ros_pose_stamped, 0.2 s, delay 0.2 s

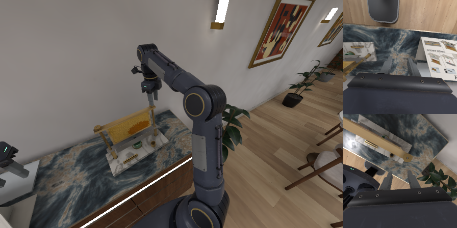R 523 -232 352, 0 0 -100, 62 -78 0, 42. L 414 290 317, 0 0 -100, 0 100 0, 42. Base. Camera 45 -45 686, 65 -40 -65, -53 -85 0
right_pose: {position: {x: 0.5227, y: -0.2320, z: 0.3516}, orientation: {x: 0.945, y: 0.328, z: -0.001, w: 0.001}}
right_gripper: {position: 0.0418}
left_pose: {position: {x: 0.4135, y: 0.2897, z: 0.3174}, orientation: {x: 0.000, y: -1.000, z: -0.001, w: 0.001}}
left_gripper: {position: 0.0417}
base: {forward: 0.0000, left: 0.0000, turn_left: 0.000}

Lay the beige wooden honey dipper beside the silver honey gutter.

right_pose: {position: {x: 0.5230, y: -0.2338, z: 0.3519}, orientation: {x: 0.945, y: 0.328, z: -0.001, w: 0.001}}
left_pose: {position: {x: 0.4130, y: 0.2885, z: 0.3177}, orientation: {x: 0.000, y: -1.000, z: -0.001, w: 0.001}}
